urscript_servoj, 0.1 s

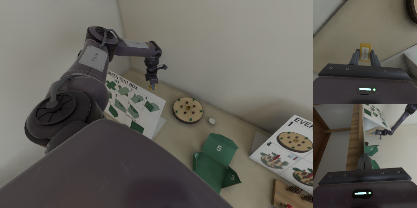R joints -10 53 -69 78 25 62 -60, 233 -153 0, 41 91 0, 0 0 100, 1. L joints 89 54 -122 61 -60 15 70, 521 485 89, 0 0 -100, -52 -85 0, 31. Torso joints 817. Base. Camera 107 51 718, 42 40 -82, 69 -72 0
servoj([-0.1675, 0.9225, -1.1984, 1.3572, 0.4330, 1.0791, -1.0543]) # right
rq_move(252) # right
servoj([1.5521, 0.9404, -2.1306, 1.0579, -1.0476, 0.2591, 1.2137]) # left
rq_move(183) # left
set_torso([0.817])
set_base([0.000, 0.000, 0.0000])

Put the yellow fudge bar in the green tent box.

servoj([-0.1668, 0.9207, -1.1987, 1.3544, 0.4315, 1.0788, -1.0533]) # right
rq_move(255) # right
servoj([1.6481, 0.9715, -2.1242, 1.1441, -1.1323, 0.2361, 1.1276]) # left
rq_move(190) # left
set_base([0.000, 0.000, -0.0001])
